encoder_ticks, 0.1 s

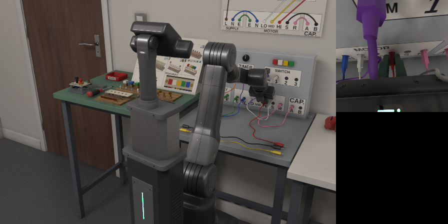R joints -11 33 75 -4 28 5, 734 60 67, 68 10 -73, 15 -99 0, 12. Torso joints 217. Base. Camera -795 -580 671, 71 59 -38, 63 -78 -2
1920,2422,2906,2001,2371,2109,12,217,0,0,2048

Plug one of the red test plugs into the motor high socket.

1921,2422,2907,2003,2365,2108,27,217,0,0,2048
